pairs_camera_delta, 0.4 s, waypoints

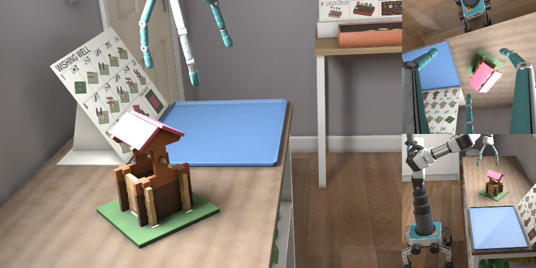R -19 -138 1043, 23 85 48, -79 45 -41, 170, tips 0 -92 199, 79 45 200, -79 45 199. Base. Camera 1383, -10 -92 -38

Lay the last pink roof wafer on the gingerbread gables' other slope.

position x=+15 y=-9 z=-2 rotation rx=+0.0 ry=+0.3 rz=-0.6 grip=-1 index index_x=+0 index_y=+0 index_z=+0 middle middle_x=+0 middle_y=+0 middle_z=+0 | base forward=+0 left=+0 turn_left=+0.0
